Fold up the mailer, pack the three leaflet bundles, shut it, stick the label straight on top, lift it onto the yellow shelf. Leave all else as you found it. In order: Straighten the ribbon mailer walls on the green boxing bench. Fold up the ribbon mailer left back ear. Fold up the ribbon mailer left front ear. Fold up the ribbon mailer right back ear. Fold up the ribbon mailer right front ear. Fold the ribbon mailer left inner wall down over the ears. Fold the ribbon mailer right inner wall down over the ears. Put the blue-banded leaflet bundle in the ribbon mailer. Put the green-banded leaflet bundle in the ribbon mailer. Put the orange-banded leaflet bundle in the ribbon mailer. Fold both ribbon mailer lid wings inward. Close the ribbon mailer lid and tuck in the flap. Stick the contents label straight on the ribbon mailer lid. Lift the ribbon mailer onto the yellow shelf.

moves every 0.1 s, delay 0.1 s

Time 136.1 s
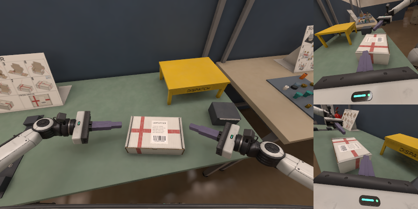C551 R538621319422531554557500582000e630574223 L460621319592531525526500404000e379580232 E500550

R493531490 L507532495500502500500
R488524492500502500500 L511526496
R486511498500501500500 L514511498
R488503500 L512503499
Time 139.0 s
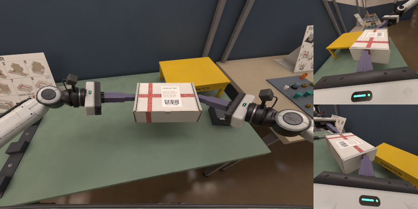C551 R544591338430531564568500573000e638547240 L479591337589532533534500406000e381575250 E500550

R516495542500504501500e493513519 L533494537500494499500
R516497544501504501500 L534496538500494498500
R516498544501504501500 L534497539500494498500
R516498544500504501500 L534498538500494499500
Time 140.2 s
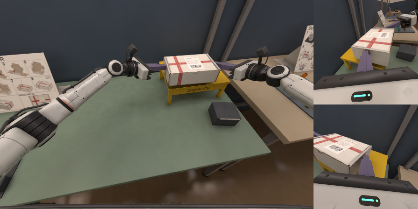C551 R577589397450531581585500552000e622560269 L511589389576532557560500420000e420573287 E500550

R508504532500502501500 L527502528500495499500
R501509520500501500500 L520507517
R494514508 L513512506
R489514500 L509513499
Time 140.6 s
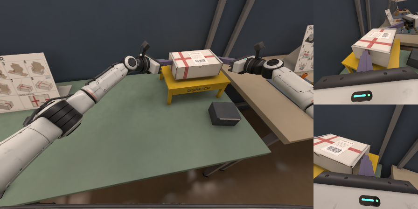C551 R585592411456531584589500547000e610562280 L519592401571532562566500425000e436570292 E500550

R488512499 L508510498
R489506499 L508505498
L507503498
R494502500 L502503497
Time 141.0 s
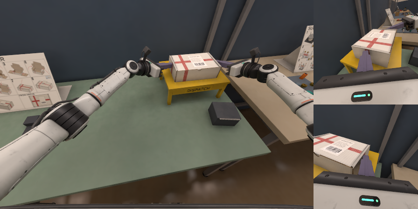C551 R585596412457531585589499546000e607565281 L520596402572531563566500425000e440572292 E500550

R501501501 L495502496
R509500502 L488501495
R515499502500499500540 L482499496500500501540
R518491490500499501540 L477492490500500501540
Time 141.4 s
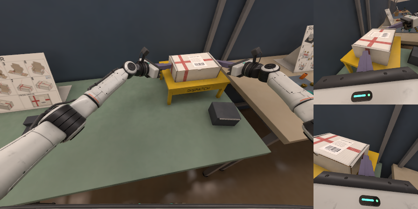C551 R587597413455531584588500548000e605565283 L517596401572531562566499424000e436573291 E500550

R519484475500500500540e536495471 L473484481500500500540e455501491
R521480464500500500540 L469480473500500500540e449499487
R519479461500500500530 L468479471500501500540e451497484
R520479461 L467479472500501499540
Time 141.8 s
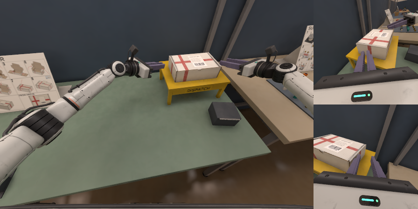C551 R595591404454531584588500548048e617562273 L506591393571531563566500425019e419574287 E500550

R520479462 L467478472500501499520
R515483472500499501500 L476483479
R506492487 L490492491
L499500499
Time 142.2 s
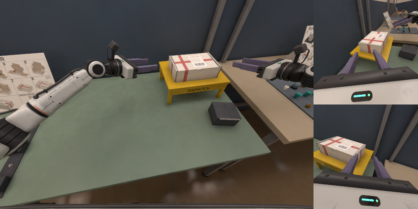C551 R603582389455531584588500548060e630557258 L493582382572530563566500425060e402572279 E500550

hold
hold
R500499500
L500499500
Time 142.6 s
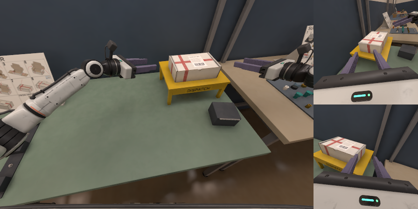C551 R603582388454530583588500548060e630557257 L493582381572530562565500424060e401572278 E500550

R501499501
hold
hold
hold
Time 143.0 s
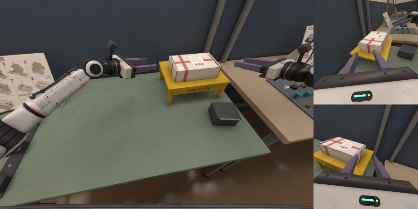C551 R604582388454530583588500548060e630557257 L493582381572530562565500424060e401572278 E500550

hold
hold
hold
hold
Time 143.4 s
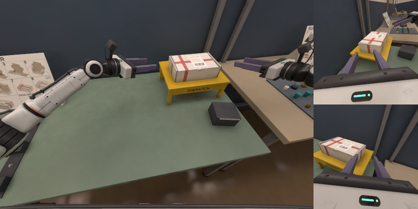C551 R604582388454530583588500548060e630557257 L492582381572530562565500424060e401572278 E500550

hold
hold
hold
hold
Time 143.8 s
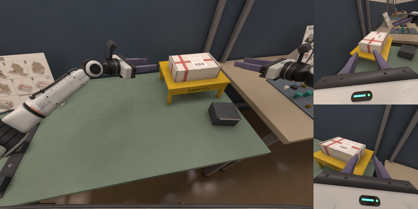C551 R604582388454530583588500548060e630557257 L492582381572530562565500424060e401572278 E500550

done
